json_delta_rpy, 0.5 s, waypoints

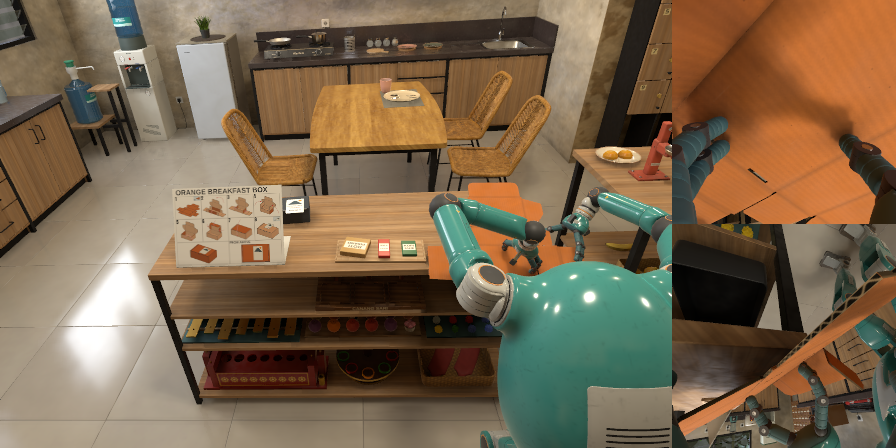R 585 -176 835, -32 62 -72, -92 -39 7, 126, tips 0 -97 130, 12 96 133, -12 96 133. L 541 -36 830, 53 -12 -84, 65 70 31, 100, tips 0 59 146, 12 -58 147, -12 -58 147. Base. Camera -726 520 1813, 84 6 -54, 3 -100 -6

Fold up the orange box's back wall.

{"right": {"position": {"x": 2.8, "y": 49.2, "z": -1.6}, "rotation": {"roll": 0.4, "pitch": 0.3, "yaw": 0.0}, "thumb": {"thumb_x": 0.0, "thumb_y": 0.5, "thumb_z": 0.8}, "index": {"index_x": 0.0, "index_y": 0.8, "index_z": -0.6}, "middle": {"middle_x": 0.0, "middle_y": 0.7, "middle_z": -0.6}}, "left": {"position": {"x": 5.8, "y": 0.4, "z": -11.2}, "rotation": {"roll": 0.9, "pitch": 0.8, "yaw": 0.7}, "thumb": {"thumb_x": 0.0, "thumb_y": -1.4, "thumb_z": 0.5}, "index": {"index_x": 0.0, "index_y": -1.0, "index_z": 0.2}, "middle": {"middle_x": 0.0, "middle_y": -0.4, "middle_z": -0.1}}, "base": {"forward": 0.0, "left": -0.1, "turn_left": 0.0}}
